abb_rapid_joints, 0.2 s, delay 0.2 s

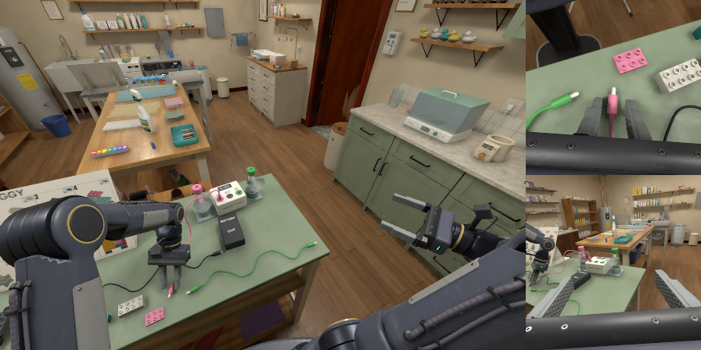R joints 102 11 21 106 64 100 41, 288 -468 269, 84 53 -7, 53 -84 2, 110. L joints -15 54 -8 87 -16 79 4, 406 155 24, -53 19 -82, 33 94 0, 30. Torso joints 526. Base. Camera 53 -28 691, 73 -24 -64, -32 -95 0
T_ROB_R: MoveAbsJ [101.6,10.7,20.5,106.0,64.3,100.1,40.9], vmax, fine, tool0;
T_ROB_R: g_MoveTo 110.0;
T_ROB_L: MoveAbsJ [-14.8,53.6,-7.8,87.0,-16.5,79.2,3.7], vmax, fine, tool0;
T_ROB_L: g_MoveTo 30.1;
Set_torso [526.4];
Set_base [0.0,0.0,0.0];

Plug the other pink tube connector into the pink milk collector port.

T_ROB_L: MoveAbsJ [-14.6,54.3,-7.9,87.3,-16.6,78.0,3.8], vmax, fine, tool0;
Set_base [0.2,-0.2,0.0];
